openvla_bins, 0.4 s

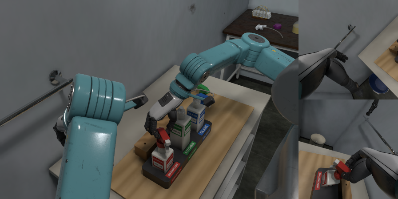R 39 102 773, 3 79 61, -94 22 -24, 16, tips 15 30 124, 21 61 125, 5 62 125. L -135 109 528, 4 79 62, 76 38 -53, 96, tips 15 12 123, 21 -106 124, 4 -106 125. Base. Camera 764, -4 -79 -62

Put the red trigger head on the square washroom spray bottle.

128 133 132 131 187 174 3 128 128 128 128 128 128 128 128 128 128 128 128 128 128 128 255 128 128 128 128 128 128 128 128 128 128 128 128
